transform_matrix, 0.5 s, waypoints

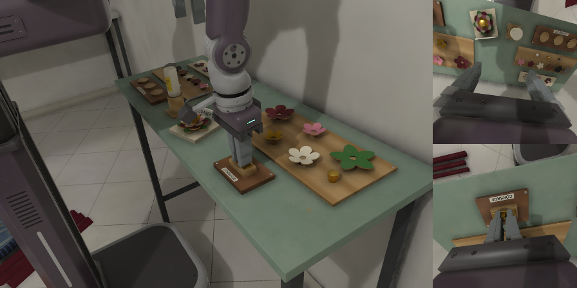R 270 -343 43, 7 4 -100, 1 100 4, 11. L 350 -22 257, 0 0 -100, 0 100 0, 94. Base. Camera -4 -792 423, 37 75 -55, 86 -50 -11
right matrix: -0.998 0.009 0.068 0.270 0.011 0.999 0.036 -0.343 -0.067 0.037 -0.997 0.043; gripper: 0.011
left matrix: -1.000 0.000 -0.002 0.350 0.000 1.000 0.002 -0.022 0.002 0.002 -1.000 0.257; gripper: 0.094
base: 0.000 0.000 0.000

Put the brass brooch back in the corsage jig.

right matrix: -1.000 0.012 -0.003 0.272 0.012 1.000 0.009 -0.341 0.003 0.009 -1.000 0.041; gripper: 0.000
left matrix: -1.000 0.000 -0.001 0.350 0.000 1.000 0.001 -0.022 0.001 0.001 -1.000 0.257
base: 0.000 0.000 -0.001
